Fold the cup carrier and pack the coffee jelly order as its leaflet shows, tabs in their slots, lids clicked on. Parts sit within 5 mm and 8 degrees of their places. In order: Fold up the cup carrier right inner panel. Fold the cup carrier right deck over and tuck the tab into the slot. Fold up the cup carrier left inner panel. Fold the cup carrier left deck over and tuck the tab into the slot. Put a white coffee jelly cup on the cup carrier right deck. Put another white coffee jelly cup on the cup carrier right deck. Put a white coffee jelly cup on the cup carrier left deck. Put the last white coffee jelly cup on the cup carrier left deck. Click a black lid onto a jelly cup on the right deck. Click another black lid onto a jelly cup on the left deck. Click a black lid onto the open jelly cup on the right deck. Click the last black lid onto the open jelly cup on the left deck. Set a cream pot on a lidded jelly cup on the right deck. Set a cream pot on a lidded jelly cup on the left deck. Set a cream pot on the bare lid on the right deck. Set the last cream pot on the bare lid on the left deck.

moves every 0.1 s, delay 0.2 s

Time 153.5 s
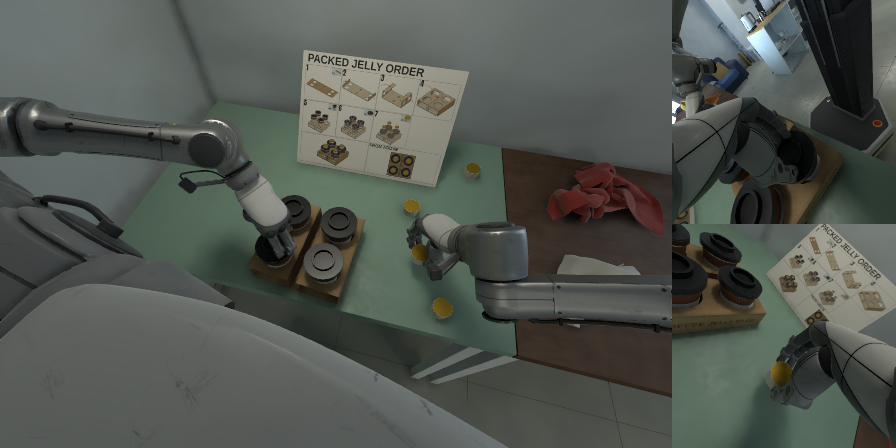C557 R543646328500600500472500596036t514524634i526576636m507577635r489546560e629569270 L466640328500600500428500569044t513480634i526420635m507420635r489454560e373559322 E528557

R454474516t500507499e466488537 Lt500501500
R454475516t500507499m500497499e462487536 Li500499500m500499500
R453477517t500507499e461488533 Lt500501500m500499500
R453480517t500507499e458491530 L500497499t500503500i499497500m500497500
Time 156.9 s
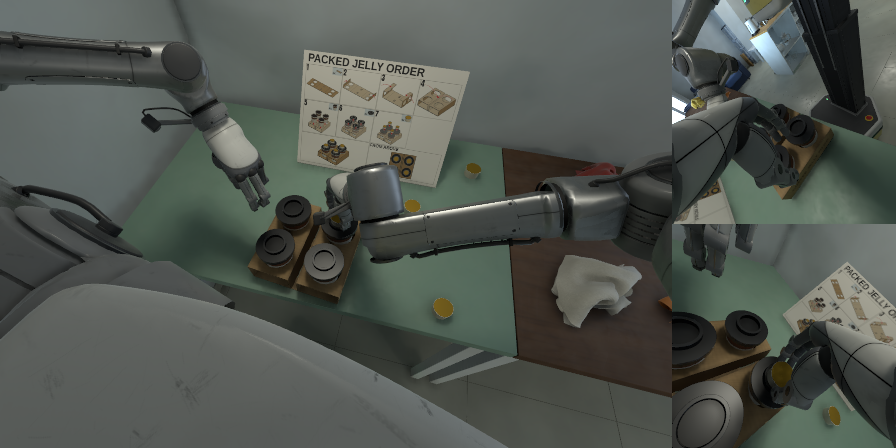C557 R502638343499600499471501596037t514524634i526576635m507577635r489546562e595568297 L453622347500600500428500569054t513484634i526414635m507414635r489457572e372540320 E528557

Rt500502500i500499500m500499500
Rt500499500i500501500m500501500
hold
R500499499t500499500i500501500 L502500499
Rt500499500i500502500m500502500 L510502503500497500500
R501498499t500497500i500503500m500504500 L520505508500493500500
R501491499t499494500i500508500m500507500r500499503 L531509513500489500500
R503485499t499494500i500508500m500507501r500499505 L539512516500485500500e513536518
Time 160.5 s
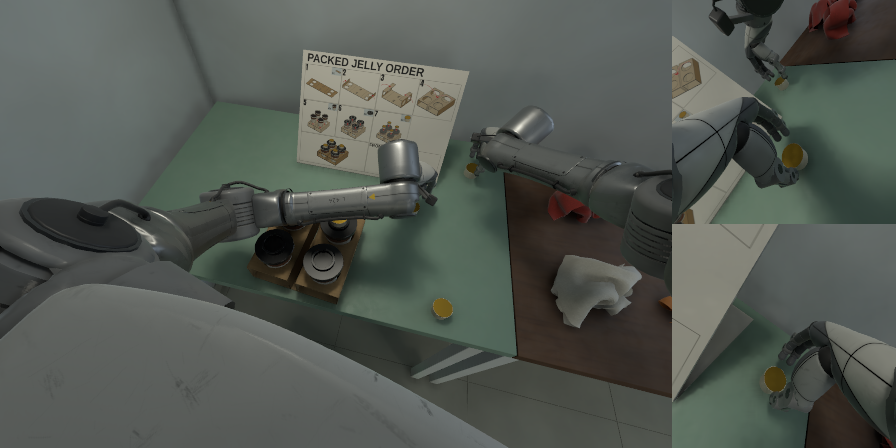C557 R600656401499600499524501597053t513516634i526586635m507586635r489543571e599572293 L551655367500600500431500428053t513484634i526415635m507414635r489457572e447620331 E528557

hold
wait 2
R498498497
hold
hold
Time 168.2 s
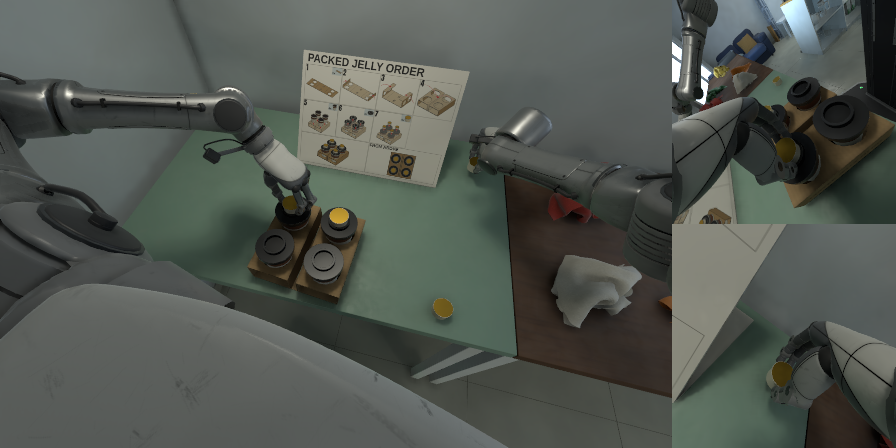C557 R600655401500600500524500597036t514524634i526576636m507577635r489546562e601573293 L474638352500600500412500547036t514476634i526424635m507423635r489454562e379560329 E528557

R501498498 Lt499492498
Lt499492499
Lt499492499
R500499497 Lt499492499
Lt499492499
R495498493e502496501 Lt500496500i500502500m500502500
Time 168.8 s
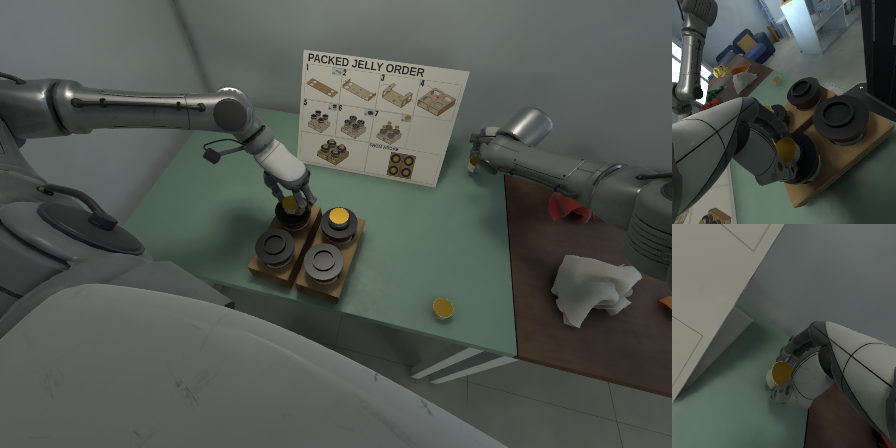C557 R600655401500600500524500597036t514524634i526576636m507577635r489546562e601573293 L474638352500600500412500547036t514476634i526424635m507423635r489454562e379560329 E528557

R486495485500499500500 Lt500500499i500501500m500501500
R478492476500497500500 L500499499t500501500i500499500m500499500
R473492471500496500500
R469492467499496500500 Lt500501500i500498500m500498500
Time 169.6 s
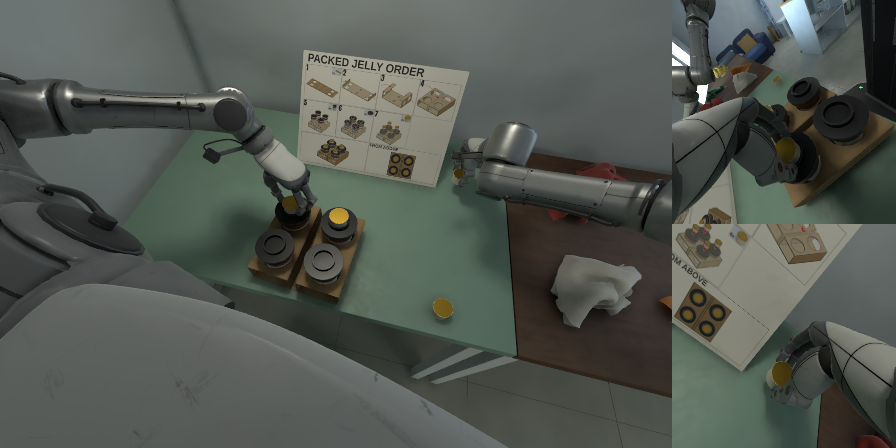C557 R580650382501600501516499599036t514524634i526576636m507577635r489546562e617567283 L474637352500600500412500547042t514479634i526421635m507420635r489454562e379560329 E528557

R462490463499493501500e507496495 L486480508t499503500i500496500m500498500r500501506
R462490463499494500500e504497497 L477480515r500501505
R462490464499493500500e502497499 L472479519t499505500i499494500m500495500r500501504
R462490464499493500500e500499500 L473481518t500502500i499498500m500498500
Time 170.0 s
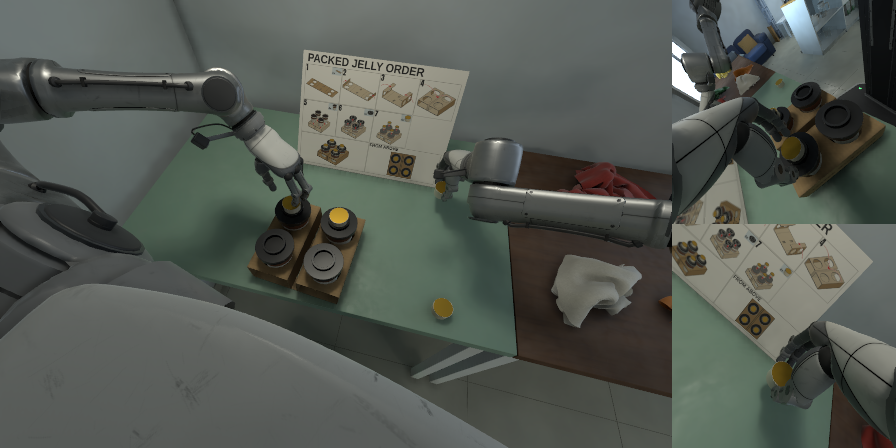C557 R563645367500600501506499600036t514524634i526576636m507577635r489546562e621565280 L468629356500600501412500547052t513483634i526415635m507415635r489456568e376551327 E528557

R462490464499493500500e498499502 L480485514t499505500i500496500m500496500r500500502
R462490464499493501500e496499504 L488491508t499507500i500494500m500494500
R462490464499493500500e493499507 L495496503t498510500i500491500m500491500
R461490464499493500500e490501509 Lt498511500i500489500m500489500
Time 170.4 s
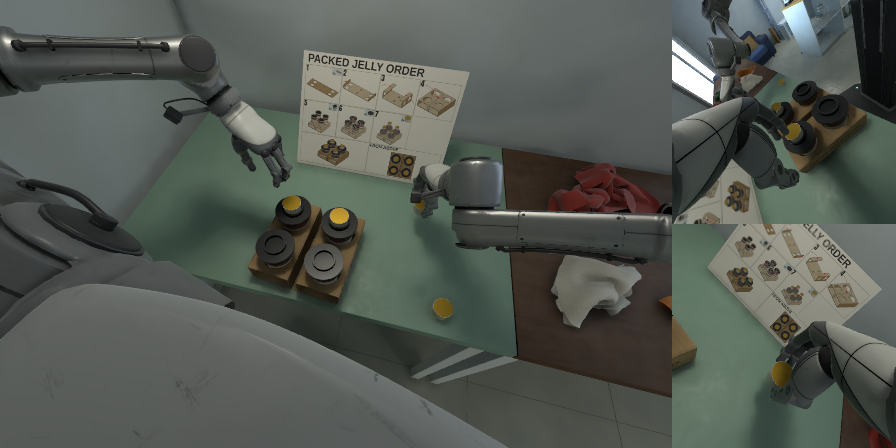C557 R549642354500600501497499600036t514524634i526576636m507577635r489546562e621565280 L459623363501600500412500547060t512487634i526411635m507411635r489457571e375545325 E528557

R460490465499493500500e487502511 Lt498511500i500489500m500489500
R460490465499493500500e484502513 Lt498511499i500489500m500489500
R460490466499494500500e483502514 L500499498t498510499i500490500m500489500
R460489467499494500500e479502516 Lt499508499i500492499m500491500
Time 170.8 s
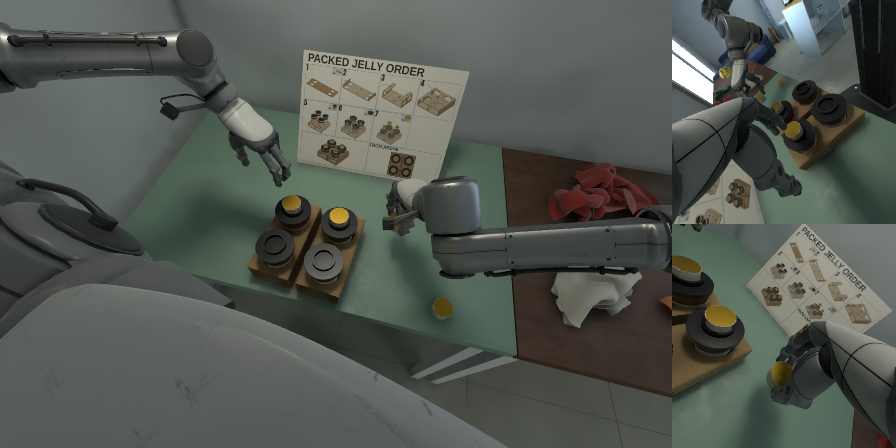C557 R530637337500600501486499599036t514524634i526576636m507577635r489546562e616566284 L459623363500600500412500547090t510502634i526396636m507396635r489456571e375545325 E528557

R459489468499494500500e476503517
R458490471499494500500e471503519
R458491475500495500500e467502520
R459493482500496500500e466505518
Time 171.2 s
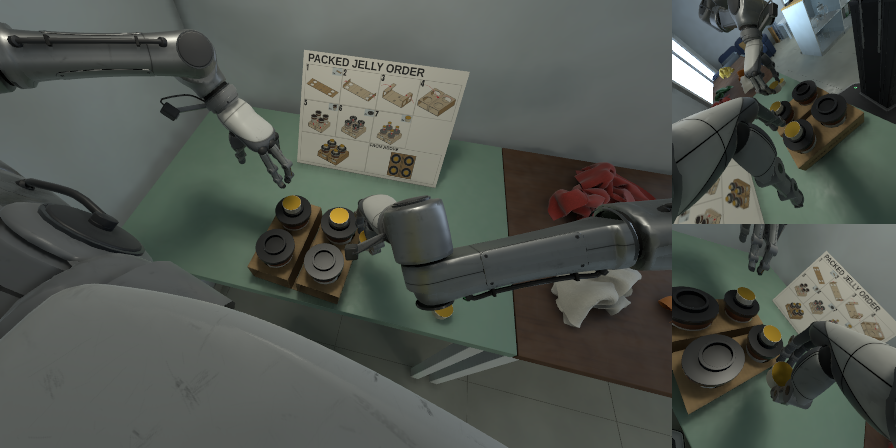C557 R514633325500600500478500598036t514524634i526576636m507577635r489546562e609567289 L458623363500600500412500547104t509510633i525391636m507388635r489456571e375545325 E528557

R460495489500496500500e464506516
R468500494e470505512
R480507496500498500500e481507506
R490508498e490507502
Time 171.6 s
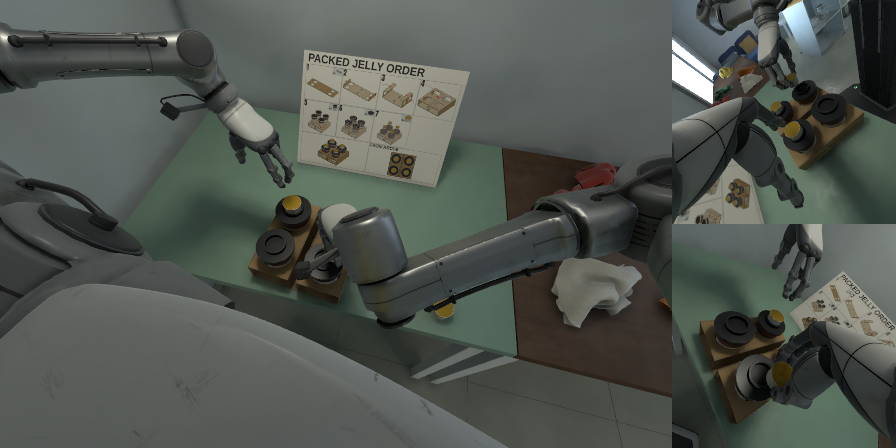C557 R496632319501600500472500596036t514524634i526576636m507577635r489546562e591570299 L459623363500600500412500547104t509510633i525392636m507387635r489456571e375545325 E528557

R497504498500500501500e498504500
hold
hold
hold
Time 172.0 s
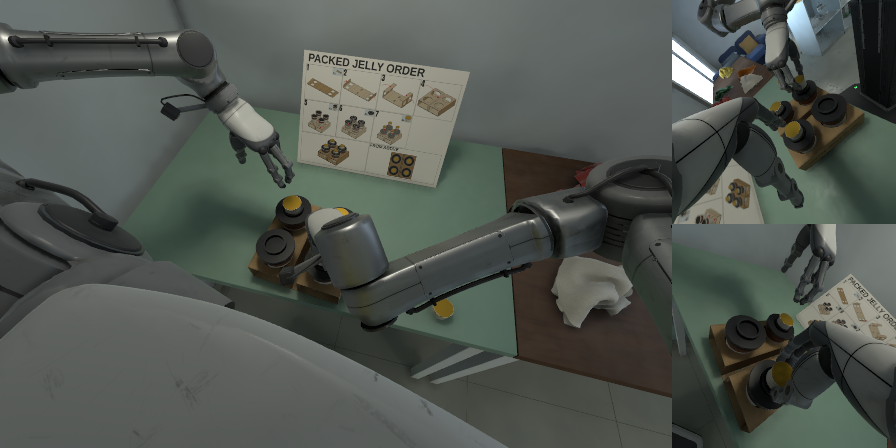C557 R493634318500600500472500596036t514524634i526576636m507577635r489546562e588571299 L459623363500600500412500547104t509510633i525392636m507387635r489456571e375545325 E528557

R500499499
hold
R501499500
hold
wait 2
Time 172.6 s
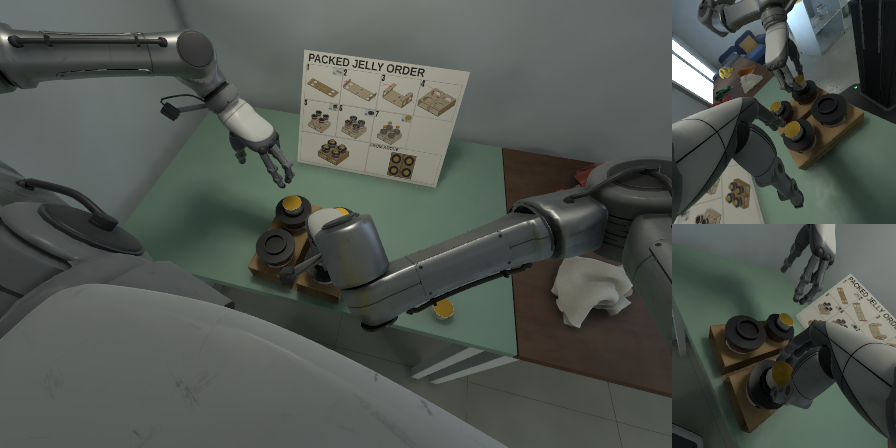C557 R493634319500600500472500596036t514524634i526576636m507577635r489546562e589571299 L459623363500600500412500547104t509510633i525392636m507387635r489456571e375545325 E528557

R501501499500500502500
R502502498499500504500
R502504498
R501505498
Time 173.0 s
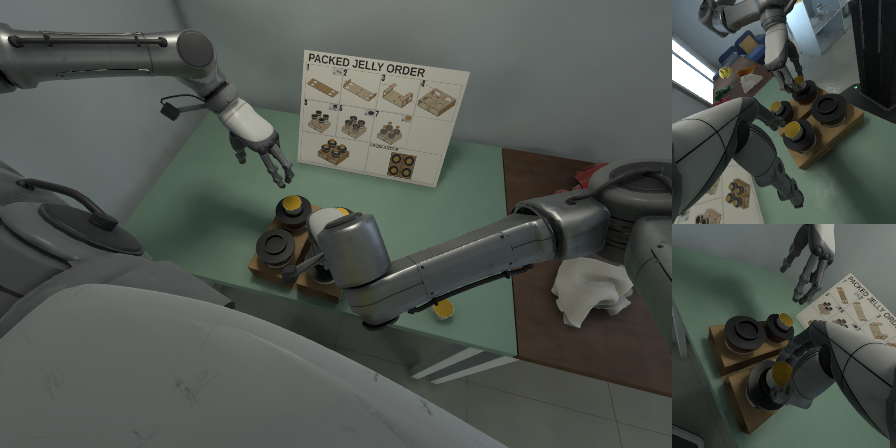C557 R493635319497600499472500596036t514524634i526576636m507577635r489546562e591573298 L459623363500600500412500547104t509510633i525392636m507387635r489456571e375545325 E528557

R500506499
R500505499
R500504498
R501503498
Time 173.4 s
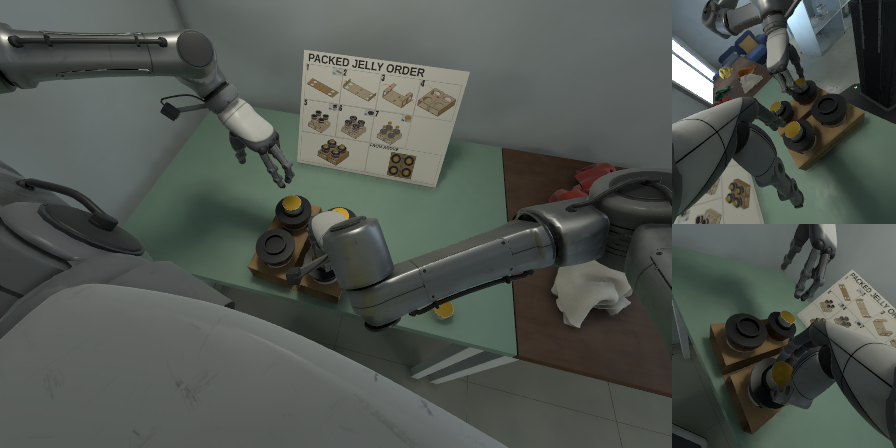C557 R493637319497600499472500596036t514524634i526576636m507577635r489546562e591575297 L459623363500600500412500547104t509510633i525392636m507387635r489456571e375545325 E528557

R501502499
R501502499
hold
hold
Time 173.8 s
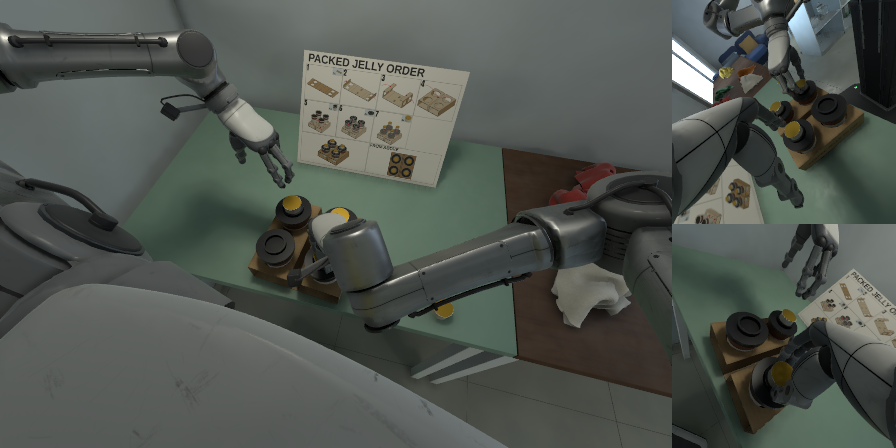C557 R493638319497600499472500596036t514524634i526576636m507577635r489546562e591576297 L459623363500600500412500547104t509510633i525392636m507387635r489456571e375545325 E528557

Rt501506499m499498500
R501500498t500502500i500499500m500499500
Rt500499500i500501500m500501500
R501500499
Rt500499500i500501500m500501500
R500498499t500499500i500502500m500502500
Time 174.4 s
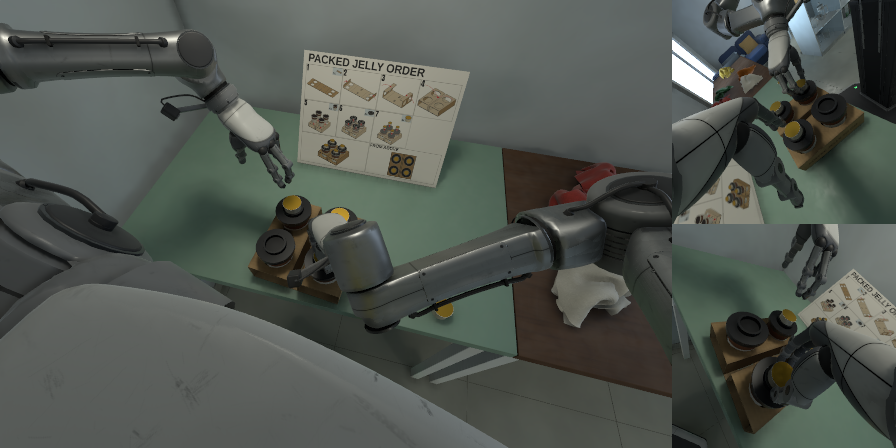C557 R493638318497600499472500596038t514523634i526577636m507577634r489546562e591576297 L459623363500600500412500547104t509510633i525392636m507387635r489456571e375545325 E528557

R500490499t500497500i500503500m500504501
R502482499500499500500t499494500i500508500m500507501r500499503e504486503
R512484499500496500500t499493500i500509500m500508501r500499505e515483499
R524491500501493500500m500505500r500498507e528484492
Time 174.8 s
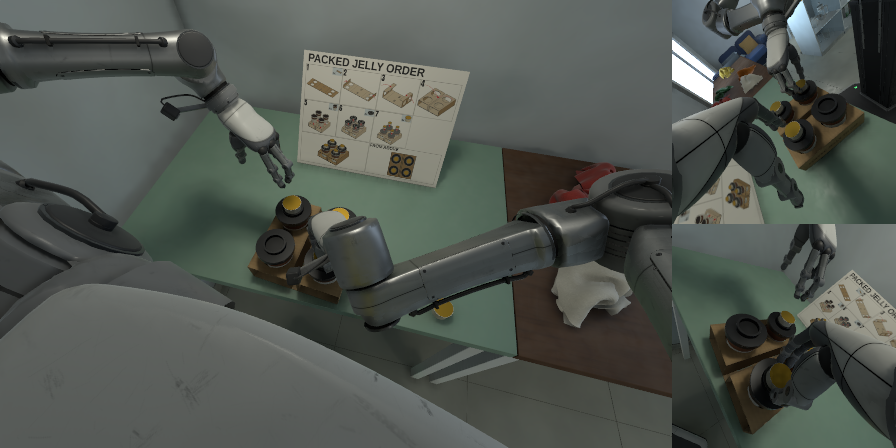C557 R493636319497600499472500596043t514521634i526579636m507580635r489546562e591575297 L459623363500600500412500547104t509510633i525392636m507387635r489456571e375545325 E528557

R536501500501488500500i499503500r500499506e542485483
R544508501500484500500t500501500i499500500
R545512500500482500500t500500499r500500502
R543513499500481500500t500501500r500500501
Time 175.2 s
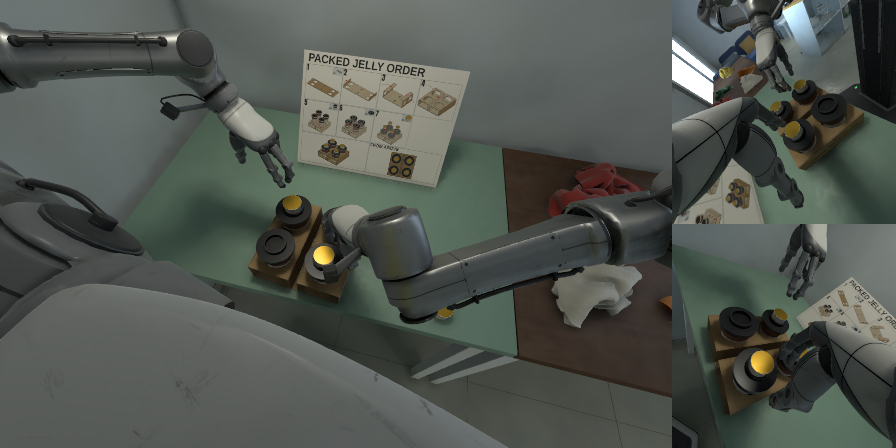C557 R507634319497600499456500590055t513515634i526587636m507586635r489544570e608566291 L459622363500600500412500547104t509510633i525392636m507387635r489456571e375544325 E528557

R540513496500481500500e536480474
R539513493500481500500
R538513490500481500500
R537514487500481500500t500501500i500499500
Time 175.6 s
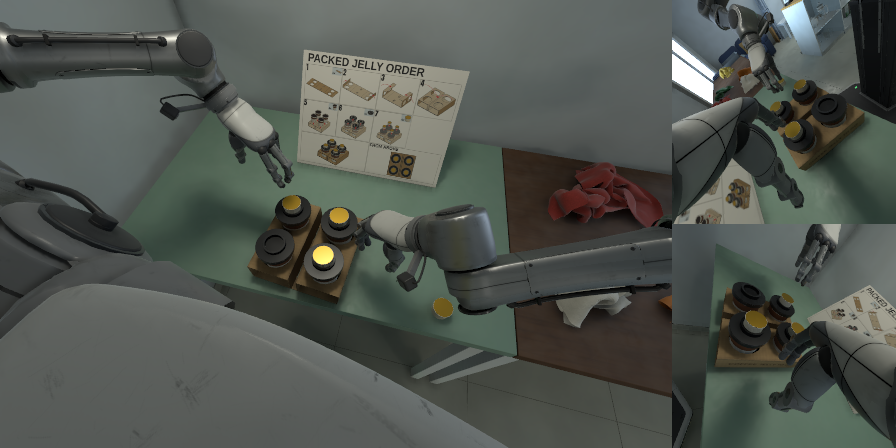C557 R525640318498600499432499573054t513516634i525586636m507586635r489544571e624559279 L458623363500600500412500547104t509510633i525392636m507387635r489456571e375544325 E528557

R536514483500481500500m500499500
R535513480500481500500
R535514477500481499500
R535515474500481499500
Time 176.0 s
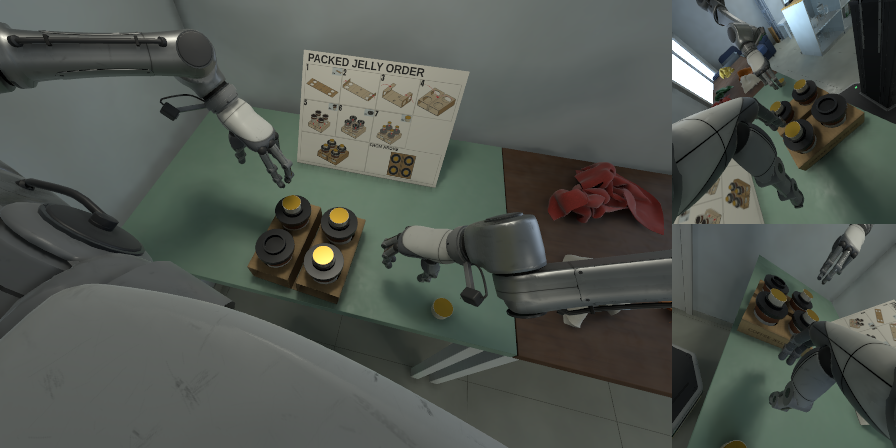C557 R538645313498600500416499554053t513516634i525586636m507586635r489544571e631553272 L458623363500600500412500547104t509510633i525392636m507387635r489456571e375544325 E528557

R534514473500483499500
R531514475499486499500
R523514482499491500500
R514511489499495500500
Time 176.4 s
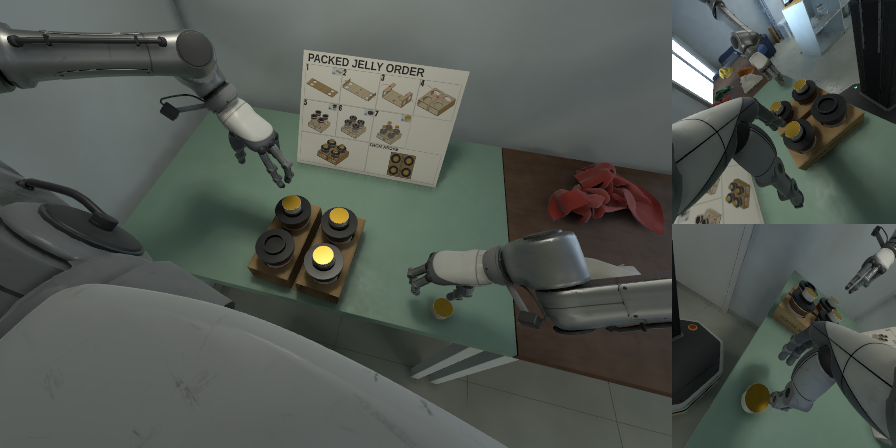C557 R553651302499600501405499530053t513516634i525586636m507585635r489544571e635544266 L458623363500600500412500547104t509510633i525392636m507387635r489456571e375544325 E528557

R506507494
hold
hold
hold
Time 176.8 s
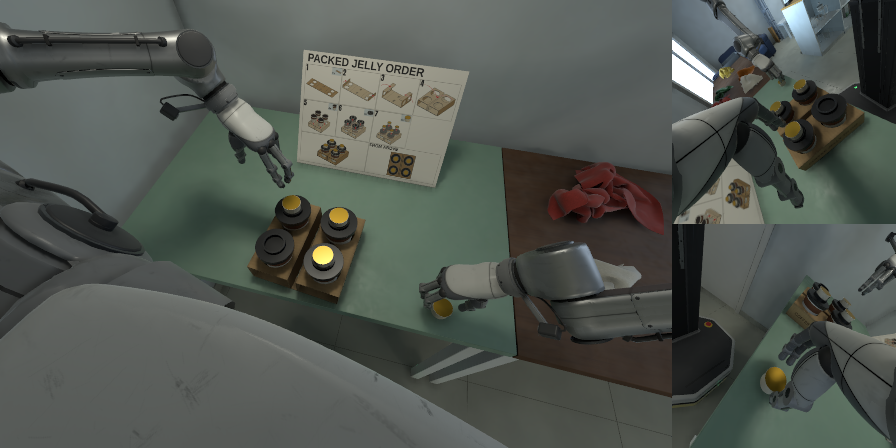C557 R558656298499600500403499524053t513516634i525586636m507585635r489544571e636543265 L458623363500600500412500547104t509510633i525392636m507387635r489456571e375545325 E528557

R500501499
R501504499501499499500
R501509499
R500512499t500502500i500498500m500498500
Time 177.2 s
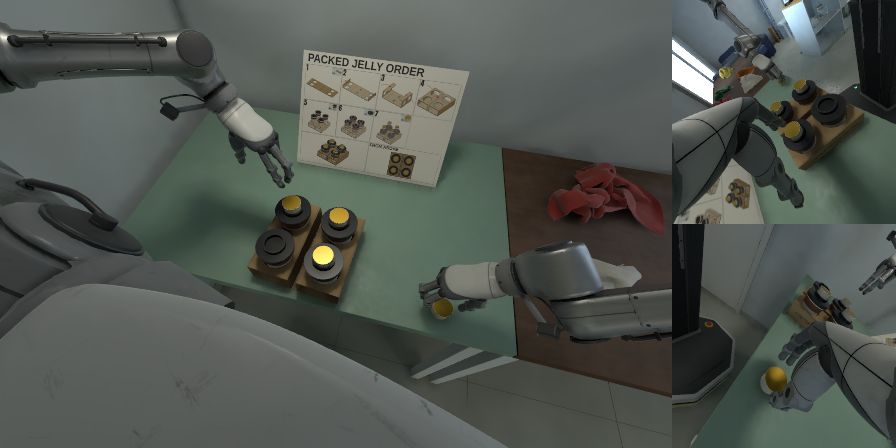C557 R558656299500600500403500523053t513516634i525586636m507585635r489544571e636544265 L458623363500600500412500547104t509510633i525392636m507387635r489456571e375545325 E528557

R500511499t501505500i500494500m500495500
R501508499t501508500i500491500m500491500
Rt502510500i500489500m500490500
R500501498t502510500i500494500
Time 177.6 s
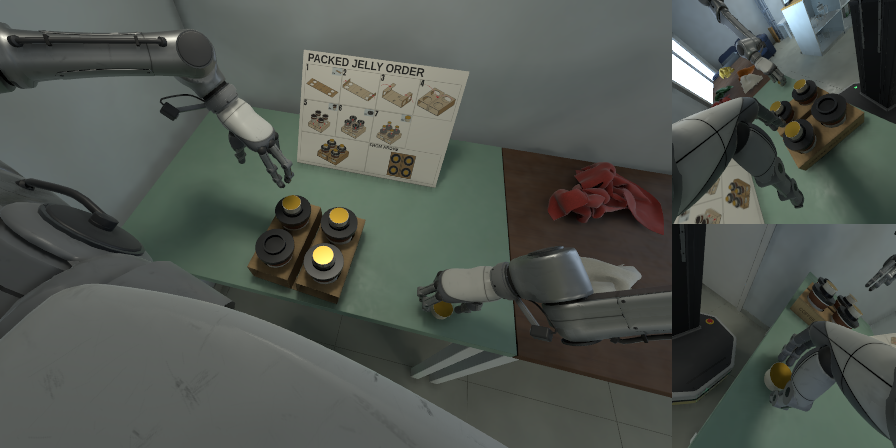C557 R558661299500600500403500523044t514521634i525580636m507581635r489544571e636548265 L458623363500600500412500547104t509510633i525392636m507387635r489456571e375544325 E528557

Rt500500499i500498500m500499500
Rt500504499i500497499m499498499
Rt500507498i500496498m499497498r500500497
Rt501508499i500496499
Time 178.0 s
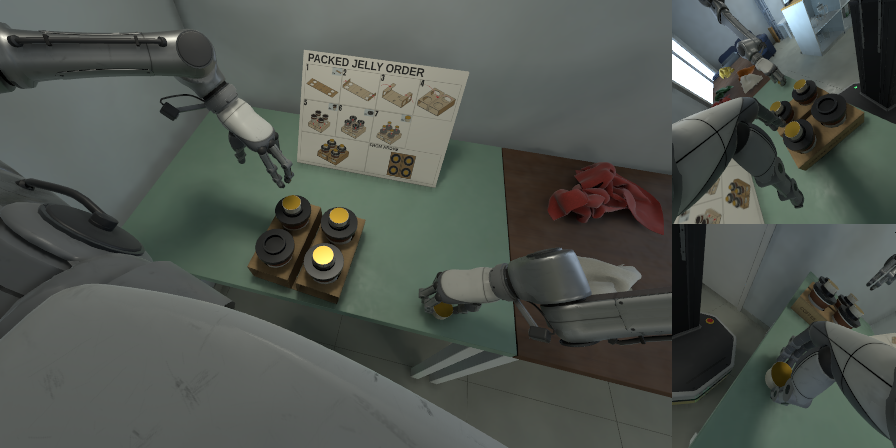C557 R558661299500600500403500523038t514522634i526576636m507577636r489544571e636549265 L458623363500600500412500547104t509510633i525392636m507387635r489456571e375544325 E528557

R500500499t501509498m500497499r500500497
R500499499t501509499r500500497
R498489500500501500500t500508499r500500497
R493478501500502500500t500507499i499495499m500496499r500500497
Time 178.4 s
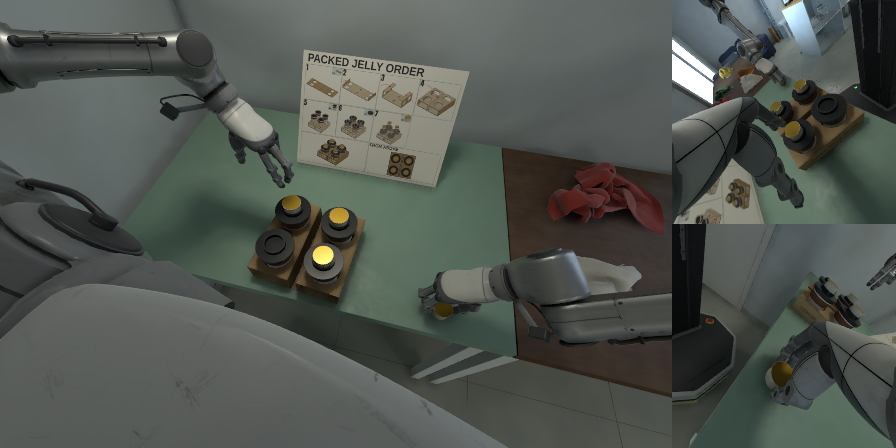C557 R558662299500600500403500523036t514524634i526576636m506576635r489544568e636549265 L458623363500600500412500547104t509510633i525392636m507387635r489456571e375545325 E528557

R480470504500504500500t500507499r500501497
R468467509500508500500
R459468512500511500500
R455471513500513500500t500508498r500501498e487506518
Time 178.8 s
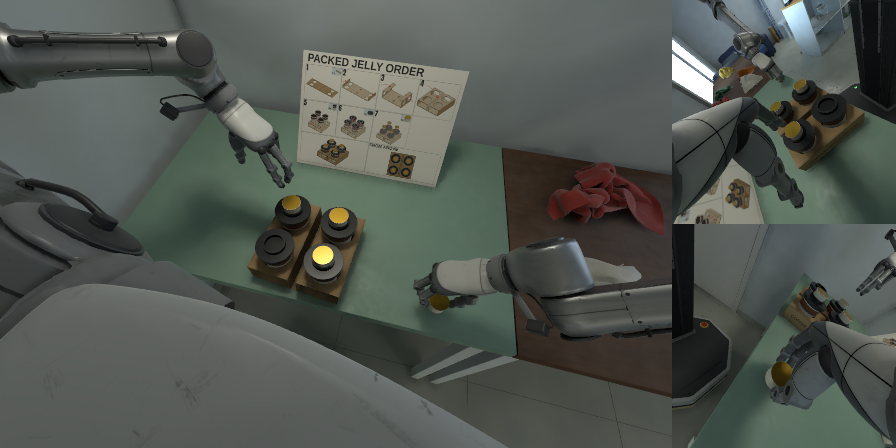C557 R550650301501600500405501530036t514524634i526576636m507576635r489544563e634543268 L458623363500600500412500547104t509510633i525392636m507387635r489456571e375544325 E528557

R453475513500515501500e483512522
R452476514501516501500
R452477514501517500500t500508499
R451478513501518500500
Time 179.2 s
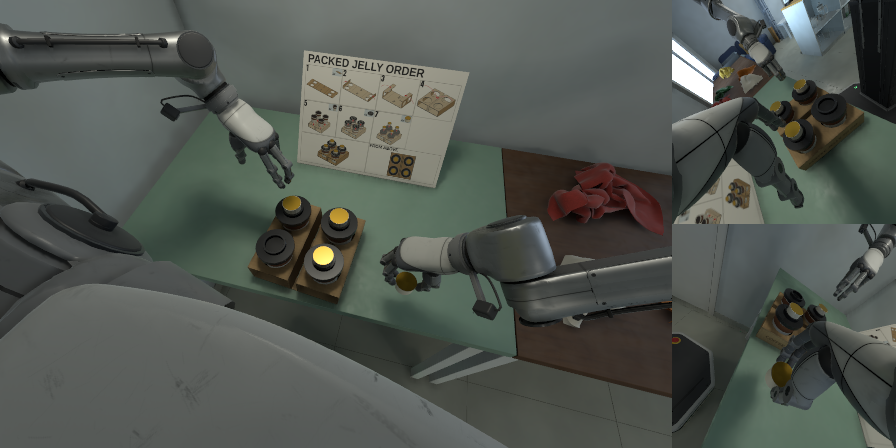C557 R530639308501600499413501550036t514524634i526575636m507576635r489545562e627547277 L458623363500600500412500547104t509510633i525392636m507387635r489456571e375545325 E528557

R450480514501519501500
R450481514501519501500e456514533
R450481514502519500500e450508534
R450482515502519500500t500508498e444506532
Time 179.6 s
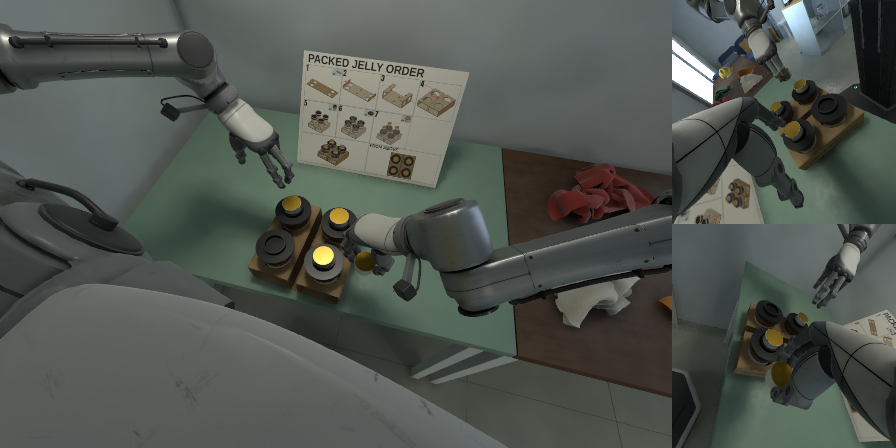C557 R511632313500600499428501569036t514524634i526575636m507576635r489545562e616553287 L458623363500600500412500547104t509510633i525392636m507387635r489456571e375545325 E528557

R449485515501519500500t500508498e440504529
R448488515501518500500t500508499e437504525
R447493515501517500500t500507499e435507520
R449499515501515500500t500507499e437510514
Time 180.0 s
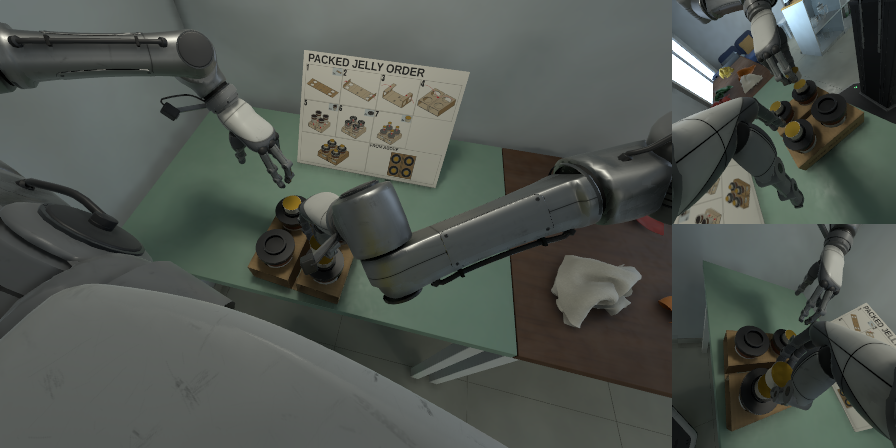C557 R487624321500600499453501588036t514524634i526575636m507576635r489545562e586555303 L459623363500600500412500547104t509510633i525392636m507387635r489456571e375545325 E528557

R457511512501512500500t500508498e448517507
R468521509502508500500t500508498e459520502
R481523505502504501500t500508499e475519499
R493520501501502501500t500507499
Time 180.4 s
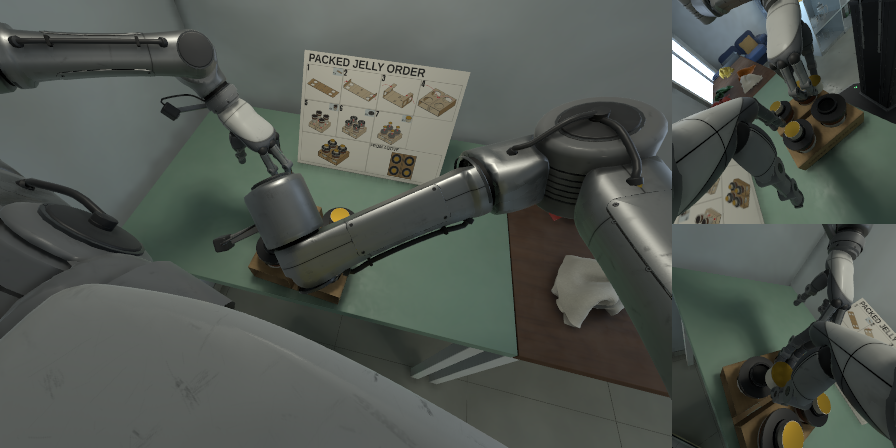C557 R470627326501600499469501595036t514524634i526575636m507576635r489545562e568559307 L459623363500600500412500547104t509510633i525392636m507387635r489456571e376545325 E528557

R499512500t500507499
Rt500508499
Rt500508499
Rt500508499
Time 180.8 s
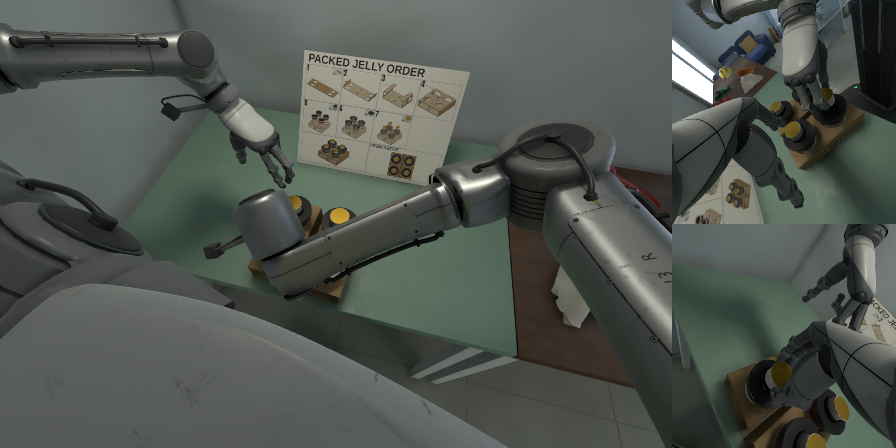C557 R466634328500600500471500596036t514523634i526575636m507576635r489545562e561565306 L459623363500600500412500547104t509510633i525392636m507387635r489456571e375545325 E528557

Rt500508499
R501501500t500508499
R502502500t500508499
R502503500t500508498
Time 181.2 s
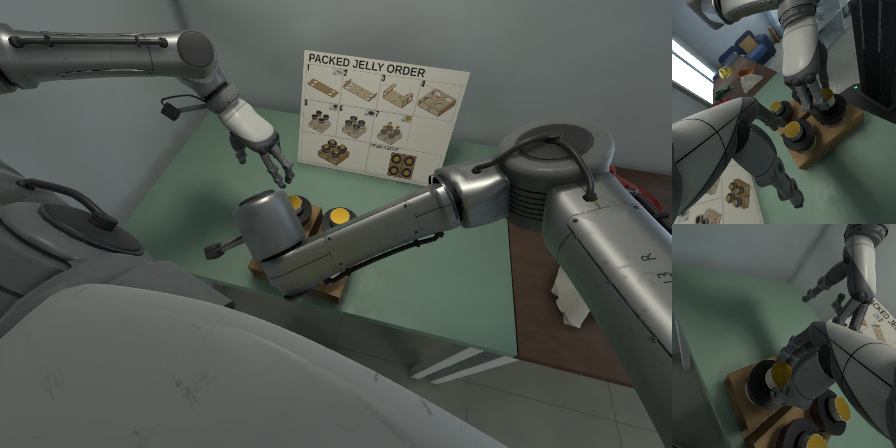C557 R466634328500600500471500596036t514523634i526575636m507576635r489545562e561565306 L459623363500600500412500547104t509510633i525392636m507387635r489456571e375545325 E528557

R501504499t500508498
R500505499t500508498
R500505499t499508499
R500505499t499507499
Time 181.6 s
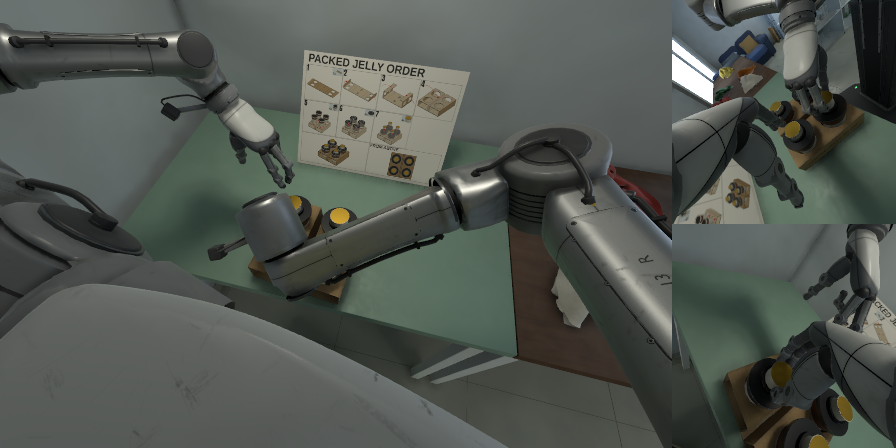C557 R466637328500600500471500596036t514524634i526575636m507576635r489545562e561567306 L459623363500600500412500547104t509510633i525392636m507387635r489456571e375545325 E528557

R501503498t499508499
R501502498t499508499m501497500
Rt499508499
Rt499508499
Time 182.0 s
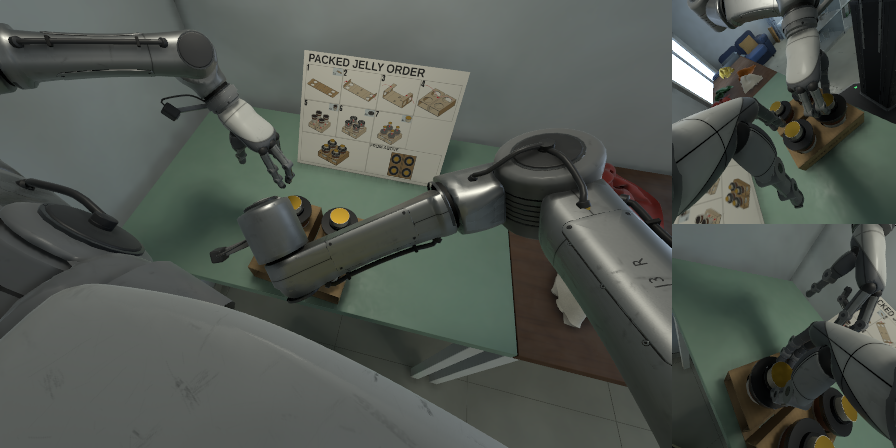C557 R466638328500600500471500596036t514523634i526575635m507576635r489545562e561568306 L459623363500600500412500547104t509510633i525392636m507387635r489456571e375545325 E528557

R500501499t499508498
Rt499508498
Rt499508498
Rt500506500i499497500m500498500
Rt500502500i500499500m500499500
R500500498t500500501i500501500m500501500
Rt500499500
Ri500501500m500502500
R501499498t500499499i500501500
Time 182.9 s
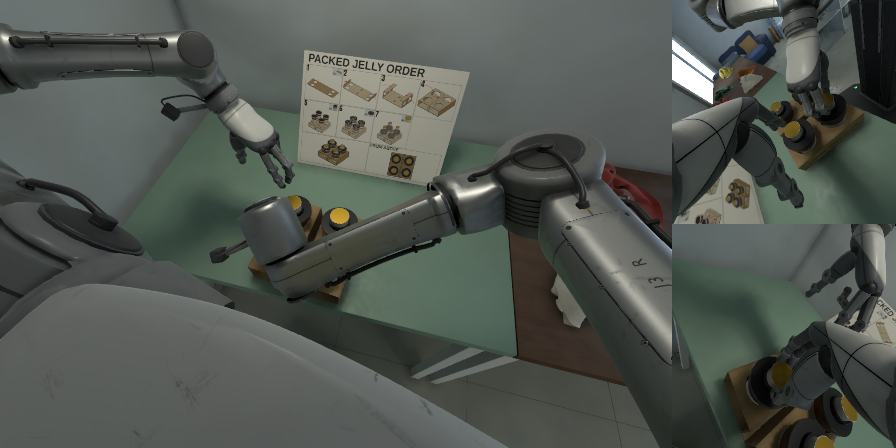C557 R466638328500600500471500596038t514522634i526576636m507576635r489545562e561568306 L459623363500600500412500547104t509510633i525392636m507387635r489456571e375545325 E528557

R501497498t500497500i500503500m500504501
R500491499t499494500i500509500m500510501r500499503
R502485499t499493500i500510500m500510500r500499506
R511485498t499496500i500507500m500507500r500498507e510488502
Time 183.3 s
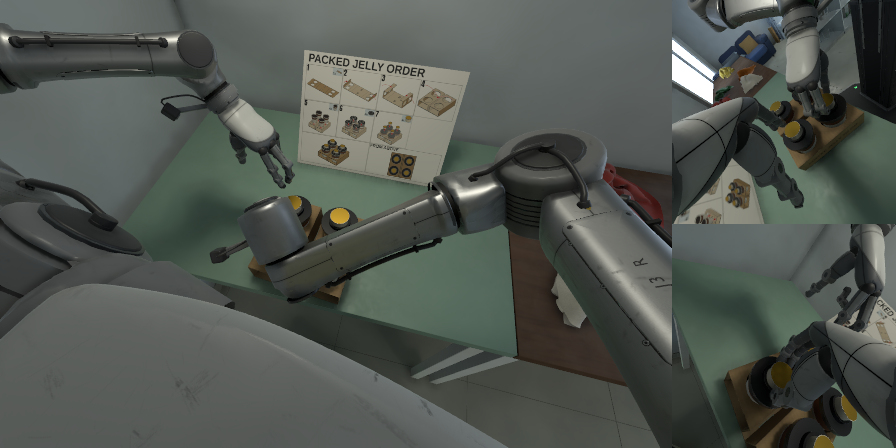C557 R466637328500600500471500596045t513519634i526580636m507580635r489545562e561567306 L459623363500600500412500547104t509510633i525392636m507387635r489456571e375545325 E528557

R522488497t500501500i500500499m500499500r500499506e520488501
R535489497t500499500i500501500m500501500e533490498
R544489496r500500502e541489495
R548489496t499495500i500506500m500505500e545488492
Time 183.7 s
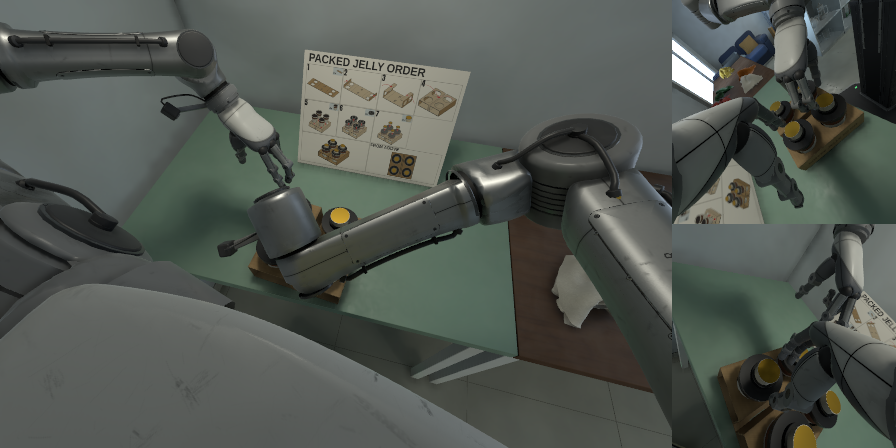C557 R475631328500600500471500596053t513516634i526585635m507586635r489543570e571562306 L459623363500600500412500547104t509510633i525392636m507387635r489456571e376545325 E528557

R548489496t500499500i500501500m500501500r500500501e546489489
R548489496t500497500i500504500m500503500e545486487
R548489496t500499500i500501500m500501500
R543491496t499495500i500505500m500505500
